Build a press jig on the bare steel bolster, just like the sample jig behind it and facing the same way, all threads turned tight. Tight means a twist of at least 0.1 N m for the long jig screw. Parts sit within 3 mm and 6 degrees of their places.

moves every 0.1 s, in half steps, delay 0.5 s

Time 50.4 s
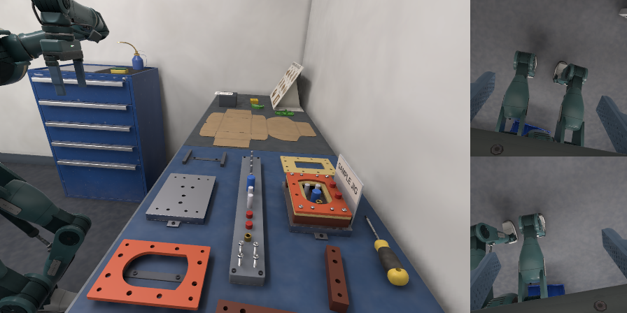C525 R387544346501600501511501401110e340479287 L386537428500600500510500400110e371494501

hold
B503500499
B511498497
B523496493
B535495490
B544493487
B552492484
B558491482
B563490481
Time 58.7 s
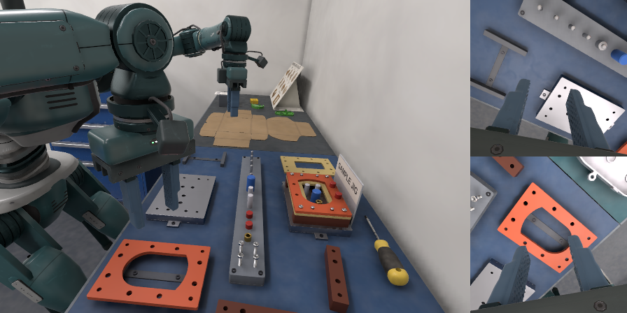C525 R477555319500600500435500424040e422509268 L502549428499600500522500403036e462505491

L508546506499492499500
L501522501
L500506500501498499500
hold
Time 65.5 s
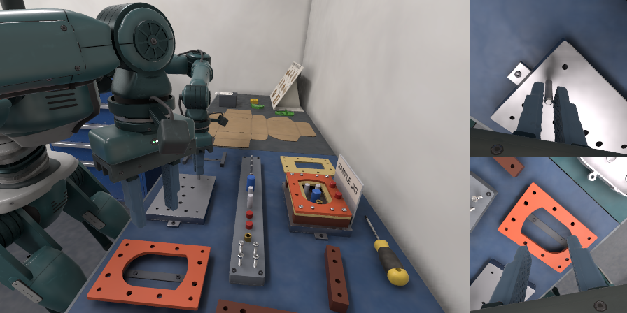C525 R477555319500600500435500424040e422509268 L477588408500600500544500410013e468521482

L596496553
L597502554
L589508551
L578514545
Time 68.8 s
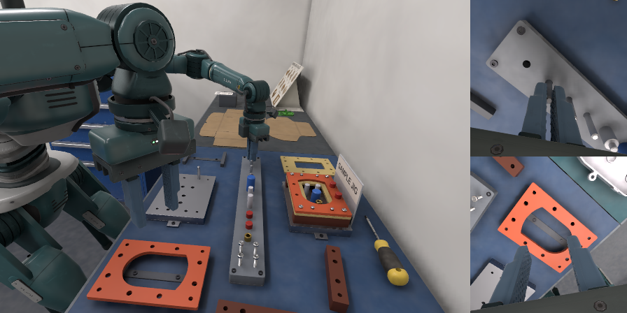C525 R477555319500600500435500424040e422508268 L517585430500600500544500410007e467521485

L401502458e499490501
L401506458
L404508458
L409512461
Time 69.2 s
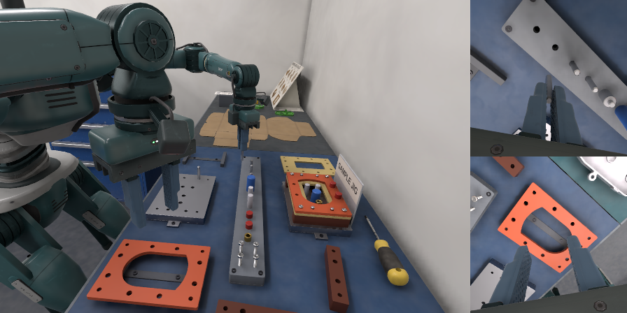C525 R477555319500600500435500424040e422508268 L506575425501600500544500410007e465516489

L422518466
L444522475
L465522486
L483514494
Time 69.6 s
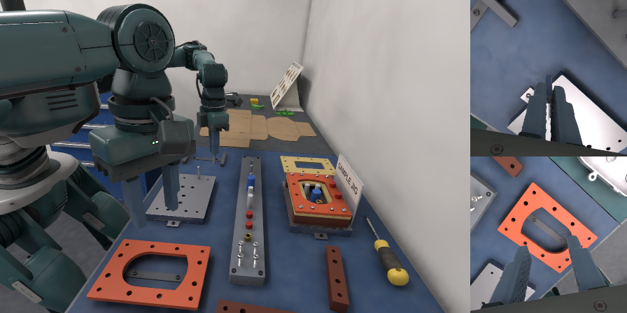C525 R477555319500600500435500424040e422509268 L485576417501600501544500410007e465515489

hold
hold
L500500500
hold
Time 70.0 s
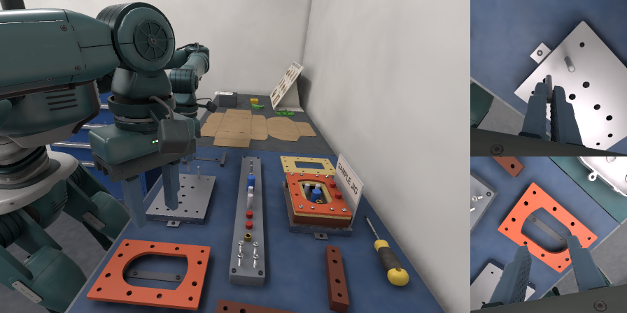C525 R477555319500600500435500424040e422509268 L468579410501600501544500410007e467517484

L500506500499500501500
L500512500
L501512501
L500510500
L500512500
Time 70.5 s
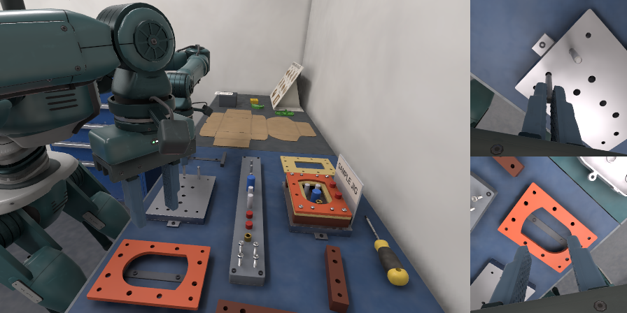C525 R477555319500600500435500424040e422509268 L466581409501600501544500410007e467518483

L500516500
L500518500
L500518500
hold
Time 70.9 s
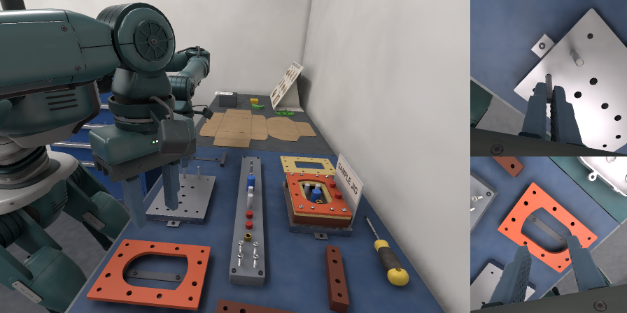C525 R477555319500600500435500424040e422509268 L466583409500600500544500410007e467519484

hold
L500502500499500499510
L500502500500500500506
L500502500500500500500
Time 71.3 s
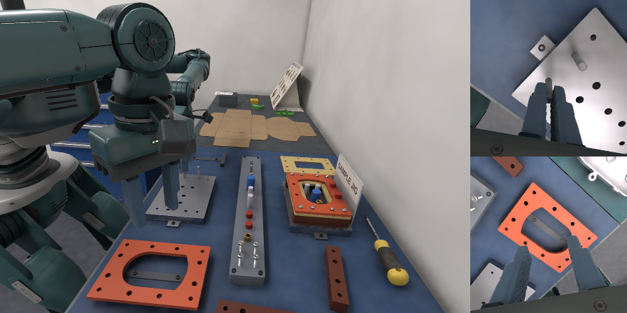C525 R477555319500600500435500424040e422509268 L466587409500600500544500410007e467521484

hold
hold
hold
L500478500
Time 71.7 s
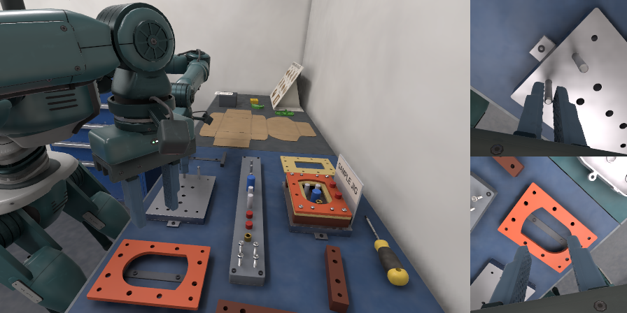C525 R477555319500600500435500424040e422509268 L466587409500600500544500410016e467521484

L506456500
L527448505
L553452513
L577466521
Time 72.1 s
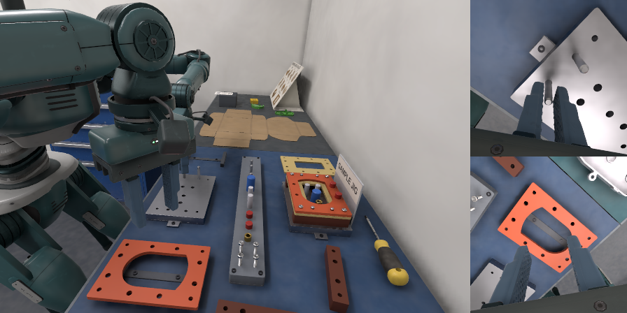C525 R477555319500600500435500424040e422509268 L466588409500600500544500410013e467522484

L592480526500500500506
L598492526e499490501
L598498526
L598502526
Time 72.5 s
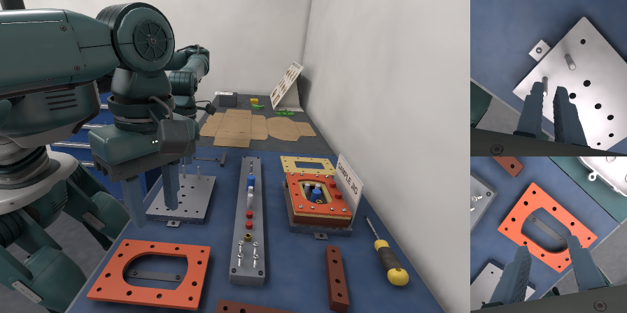C525 R477555319500600500435500424040e422509268 L470579410501600500544500410013e467518484

L598506526
L587512523
L576516520501500499500
L556518513
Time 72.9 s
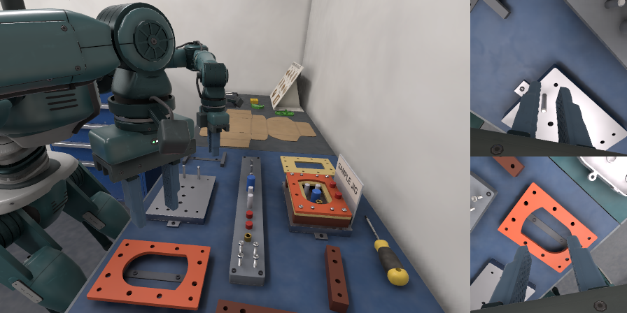C525 R477555319500600500435500424040e422509268 L490575415500600500544500410019e466515487

L535520508
L515514505
hold
L500500500
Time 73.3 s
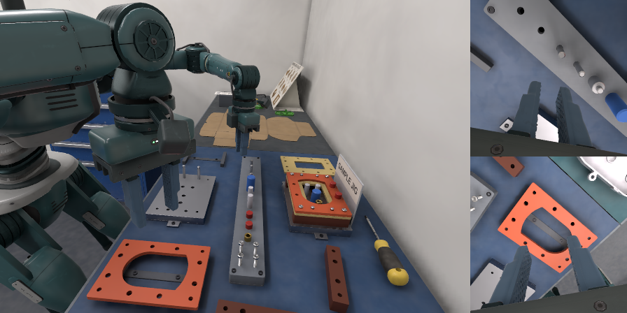C525 R477555319500600500435500424040e422509268 L510576420499600499544500410019e467516483

hold
L500502500
L501510499
L500520500
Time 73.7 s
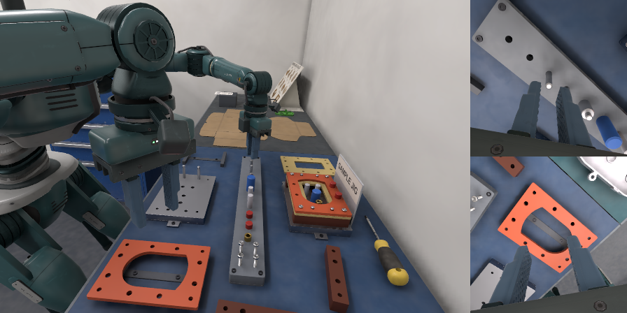C525 R477555319500600500435500424040e422509268 L516579422500600500544500410019e469519480

L500530500501500499500
L500534500
L499524499
L500512500
hold
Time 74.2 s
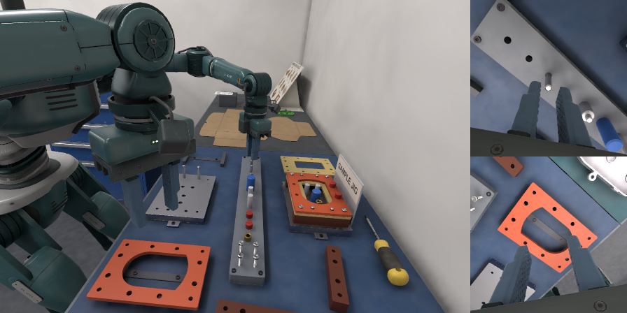C525 R477555319500600500435500424040e422509268 L516581421500600500544500410019e469519480

hold
L499500499500500500481
hold
L500500500
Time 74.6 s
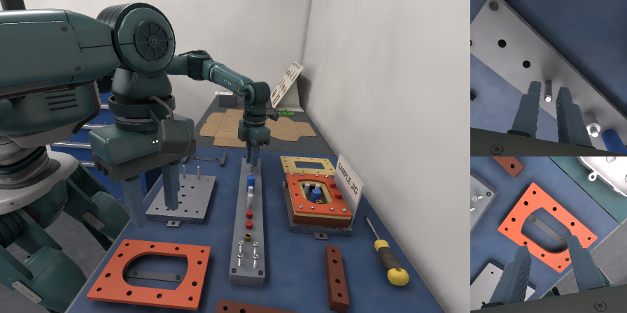C525 R477555319500600500435500424040e422509268 L516586421501600500544500410019e469522479

hold
hold
hold
L500478500
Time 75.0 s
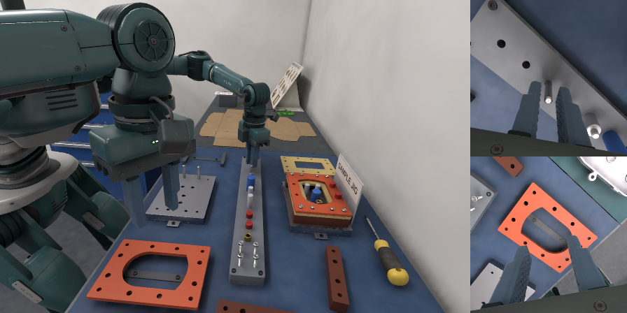C525 R477555319500600500435500424040e422509268 L516587421501600500544500410013e469522479

L497456497
L481446477
L463452452
L447468432
L438486421
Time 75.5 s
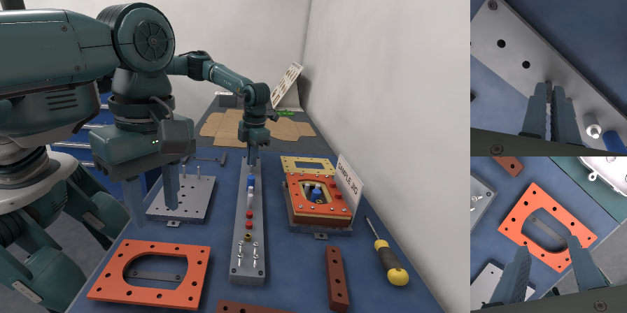C525 R477555319500600500435500424040e422509268 L516587421501600500544500410007e469522479

L432496418
L432498416e512494454
L434500417e510490449
L434504417
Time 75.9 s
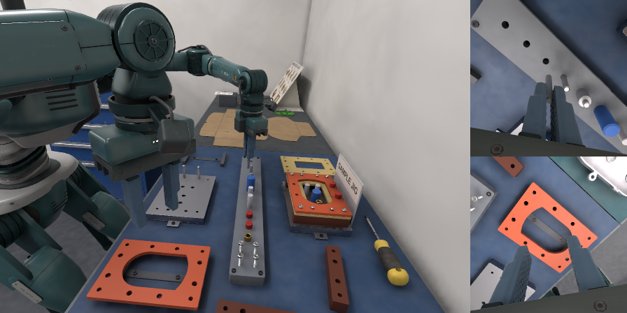C525 R477555319500600500435500424040e422509268 L512577416501600500544500410007e469517478

L434508417
L434510417
L439514426
L447516434497500500500
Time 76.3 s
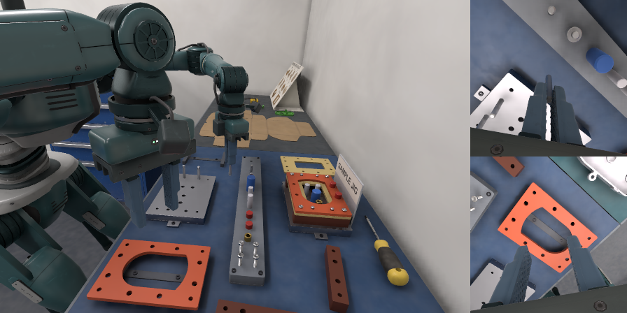C525 R477555319500600500435500424040e422509268 L498575399501600501544500410007e472516469

L462520453
L476520471
L489512485
hold
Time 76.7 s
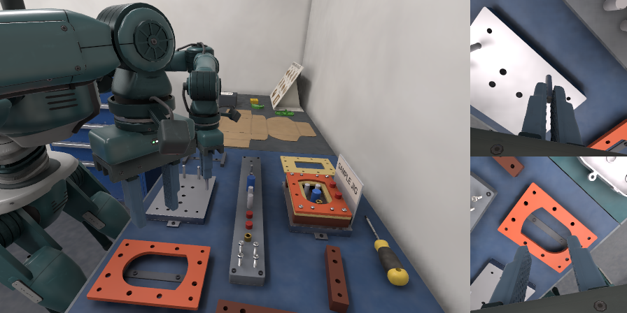C525 R477555319500600500435500424040e422509268 L483576381501600501544501410007e474516455

hold
hold
L500506503
L500512503
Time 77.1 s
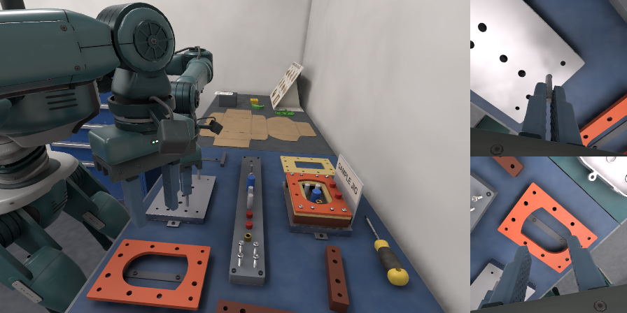C525 R477555319500600500435500424040e422509268 L475581371501600500544500410007e474518446

L501512501
L500512500
L500514500
L500516500
L500518500
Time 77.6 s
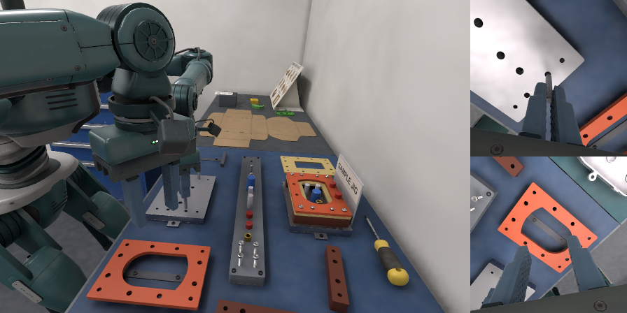C525 R477555319500600500435500424040e422509268 L474581370501600500544500410007e474519445

L500516500
L500510500
hold
hold
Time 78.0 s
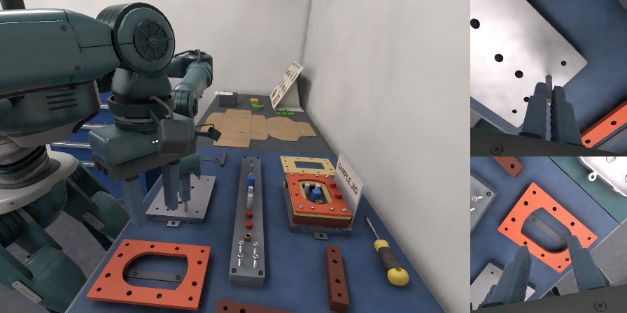C525 R477555319500600500435500424040e422509268 L474584370501600500544500410007e474520445

L500504500500500500510
L500504500500500500506
hold
hold
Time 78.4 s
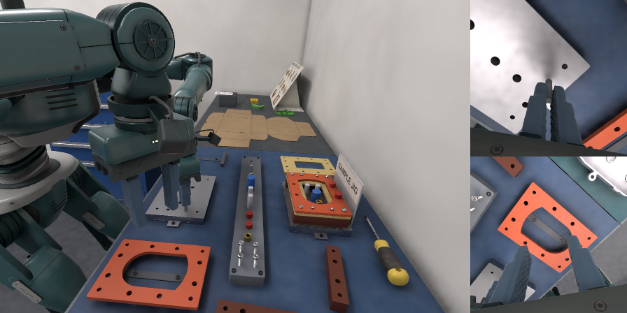C525 R477555319500600500435500424040e422509268 L474587370501600500544500410007e473522445

hold
hold
L500480500
L503460503
L516448518
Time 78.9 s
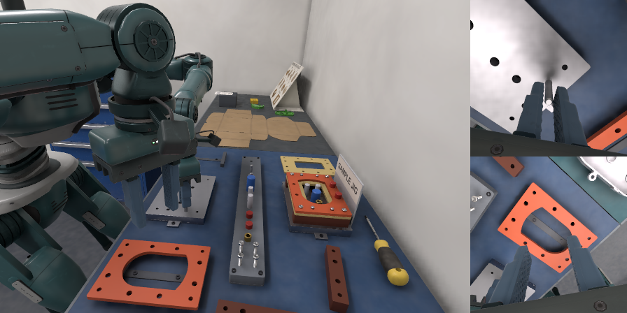C525 R477555319500600500435500424040e422509268 L474588370501600500544500410013e473522445

L534450537
L552464553
L564480566501500501506
L567492572
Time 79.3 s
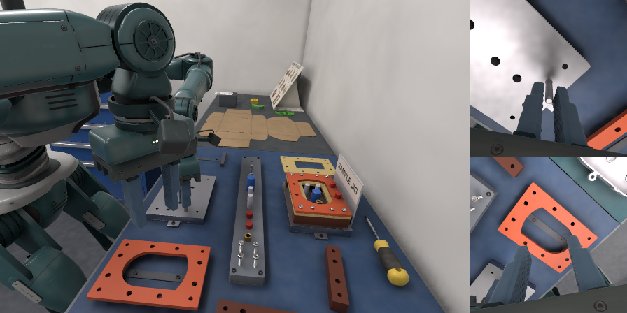C525 R477555319500600500435500424040e422509268 L474586370501600500544500410013e473521445

L568494573
L568498570
L570500572
L567506572
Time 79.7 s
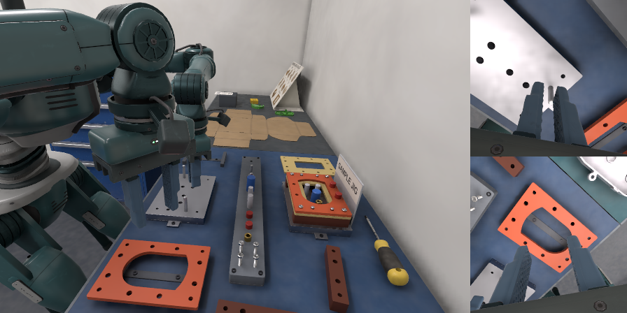C525 R477555319500600500435500424040e422509268 L481576377501600500544499410013e474516452

L567508572
L560512564
L549514553
L534516537
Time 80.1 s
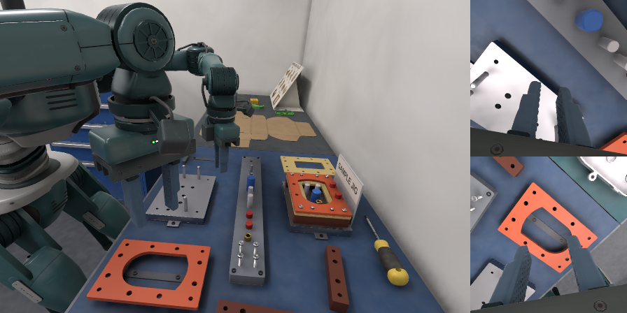C525 R477555319500600500435500424040e422509268 L496575393500600500544500410019e473516464

L523518525
L511512512
hold
hold
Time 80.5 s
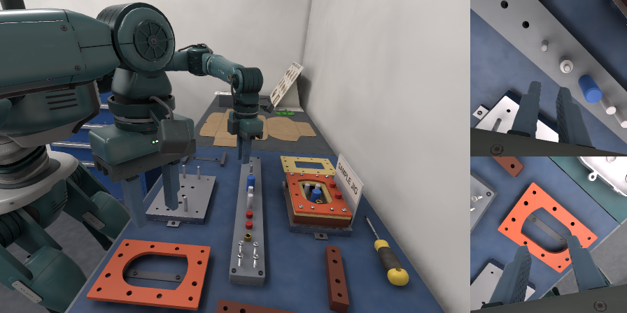C525 R477555319500600500435500424040e422509268 L510576407500600500544500410019e471517472

L500500500
hold
L501506499
L500516497
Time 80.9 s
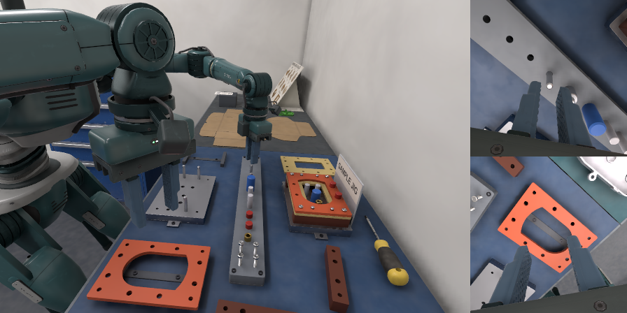C525 R477555319500600500435500424040e422509268 L516579413500600500544500410019e471519474

L499526499
L500532500
L500528500
L500518500
L500508500
hold
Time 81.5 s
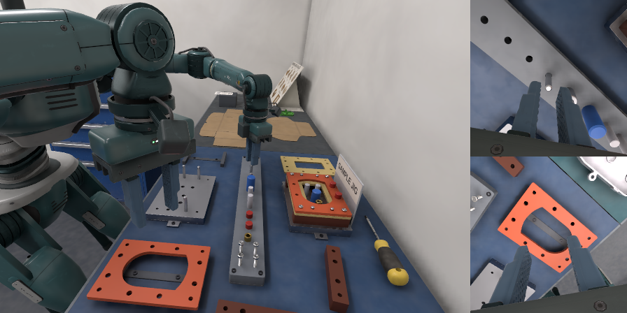C525 R477555319500600500435500424040e422509268 L516581413500600500544500410019e471520474

hold
L500500500500500500481
hold
hold
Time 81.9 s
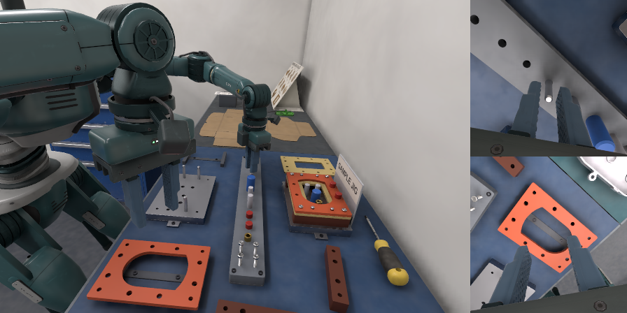C525 R477555319500600500435500424040e422509268 L516587413500600500544500410019e471522473

hold
hold
hold
L500476500
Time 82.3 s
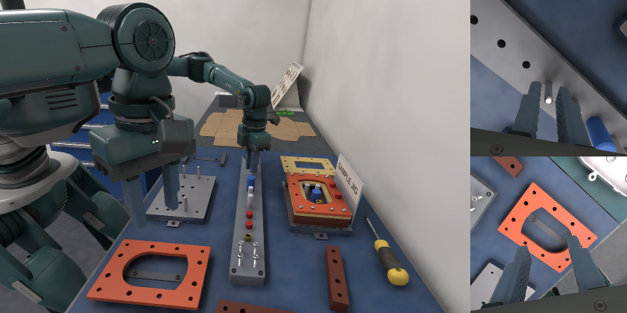C525 R477555319500600500435500424040e422509268 L516587413500600500544500410013e471523473

L497454497
L477448481
L452454460
L434470444
L423484435e505486479
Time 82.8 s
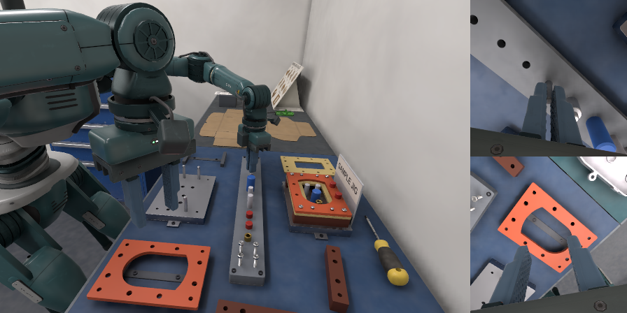C525 R477555319500600500435500424040e422509268 L516587413500600500544500410007e471523473

L417496432e507486469
L416500433e507492466
L415502432
L416502431
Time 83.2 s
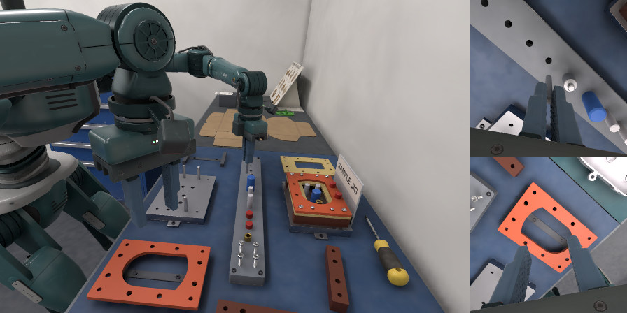C525 R477555319500600500435500424040e422509268 L510577409501600500544500410007e471518473

L416508431
L419510433
L426514438
L434516447
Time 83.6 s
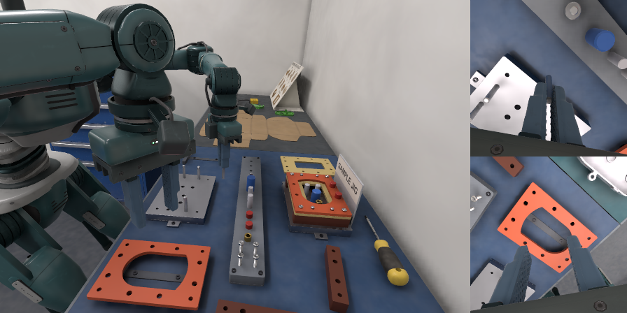C525 R477555319500600500435500424040e422509268 L493575395501600501544500410007e472515467

L453520462
L470520476
L486512488
hold
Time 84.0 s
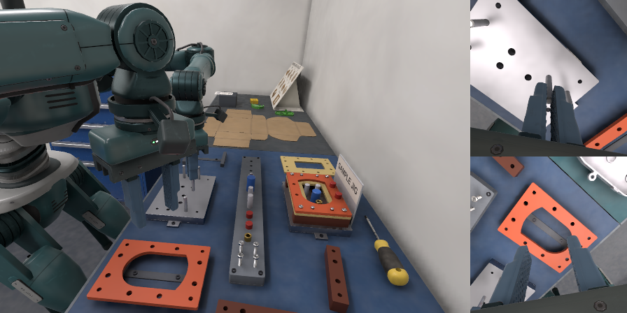C525 R477555319500600500435500424040e422508268 L475577380500600501544500410007e474516455

L500500500
hold
hold
L500506500
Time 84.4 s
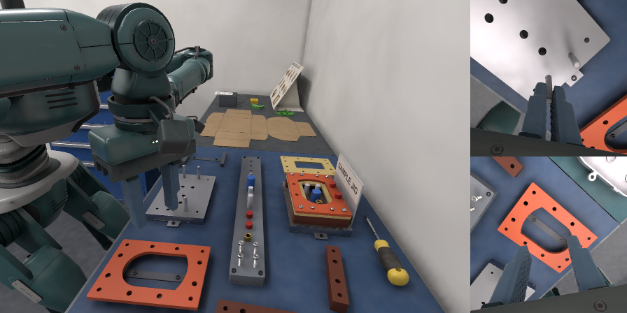C525 R477555319500600500435500424040e422508268 L464581371500600501544500410007e474518445

L499512501497500500500
L499512501
L501510501
L500512500
L500516500
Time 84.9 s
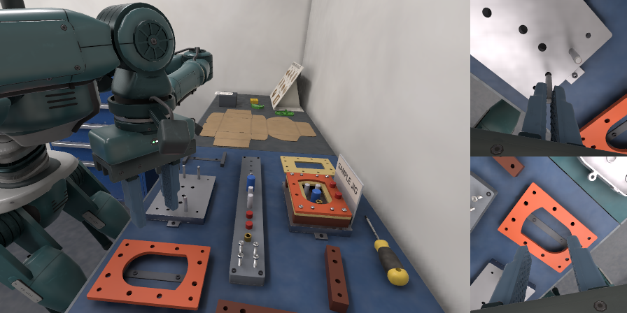C525 R477555319500600500435500424040e422508268 L463581371500600500544500410007e474518445

L500518500
L500516500
L500510500
hold
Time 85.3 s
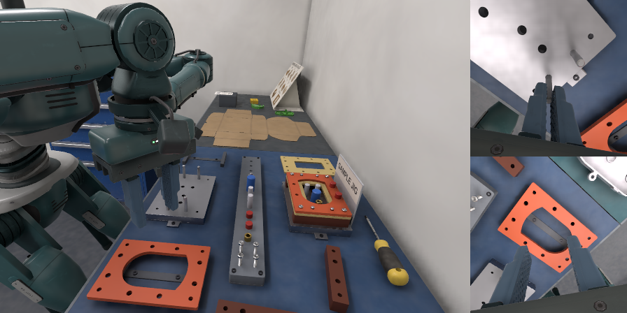C525 R477555319500600500435500424040e422508268 L463584371500600499544499410007e474520446

hold
L500504500500500500510
L500504500500500500506
hold
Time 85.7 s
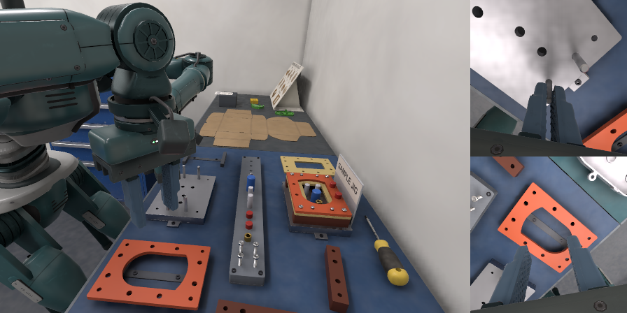C525 R477555319500600500435500424040e422508268 L463587371500600499544499410007e474522446

hold
hold
hold
L507480504500500500516
L517462512
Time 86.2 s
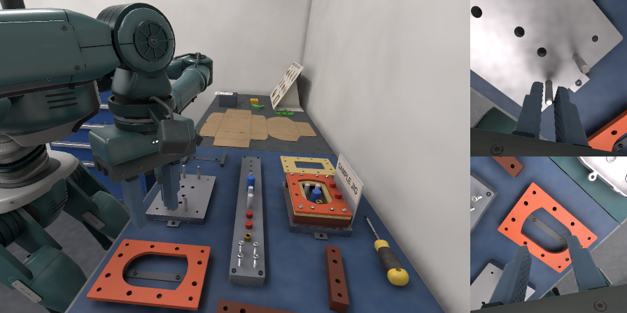C525 R477555319500600500435500424040e422508268 L463588371500600499544499410013e474522445

L536452524
L557452535
L571458544
L577466551
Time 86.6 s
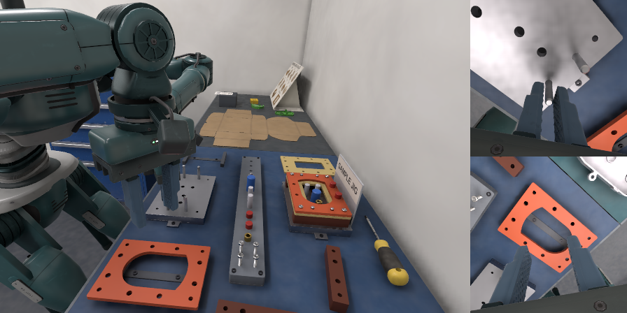C525 R477555319500600500435500424040e422508268 L463588371500600499544499410013e474522445

L582474552
L583482551
L586488554
L584494555
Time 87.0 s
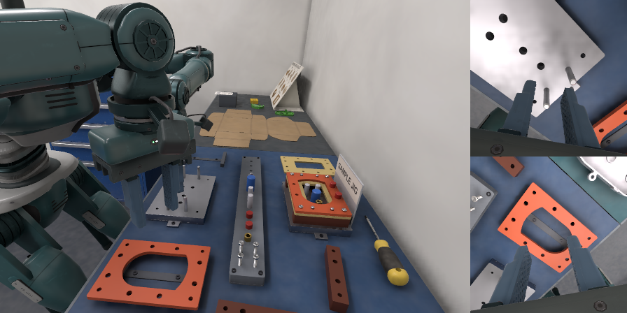C525 R477555319500600500435500424040e422508268 L471578376500600499544499410029e474517451

L583504554501500499500
L582514552
L569526545
L555534536
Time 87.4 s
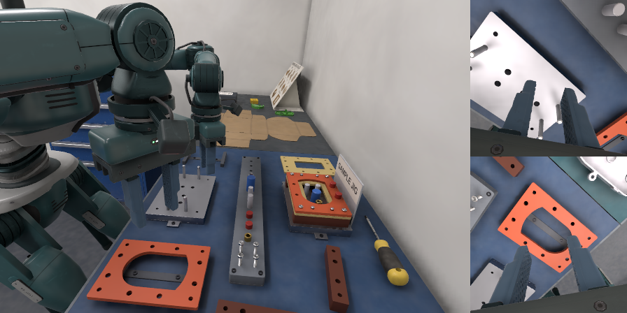C525 R477555319500600500435500424040e422508268 L488572387500600499544499410029e473515461

L535538522
L515532510
L506520503
hold
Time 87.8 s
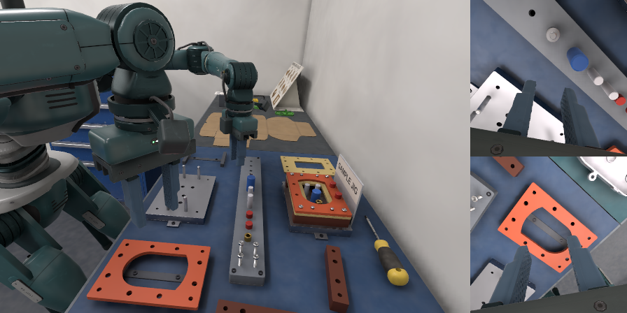C525 R477555319500600500435500424040e422508268 L506573398500600499544499410029e473516466

hold
hold
L500500500
L500502500
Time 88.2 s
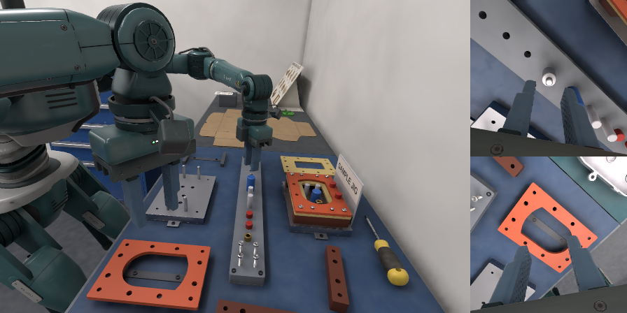C525 R477555319500600500435500424040e422508268 L515580404500600499544499410029e473520466

L500512500501500501500
L497522500
L497534500
L500540500
L500530500
L500514500501502499500
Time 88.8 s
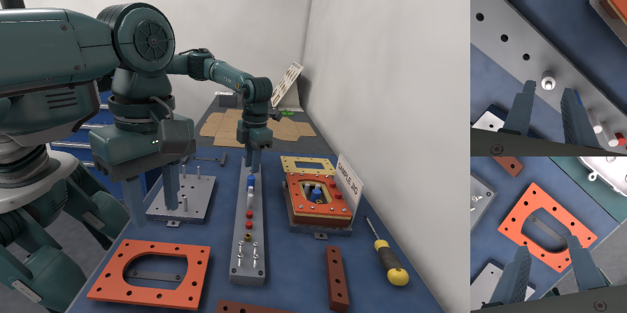C525 R477555319500600500435500424040e422508268 L515581404500600499544499410029e473520466

hold
L501500499500500500500
L500500500500500500471
L499500499500500500500
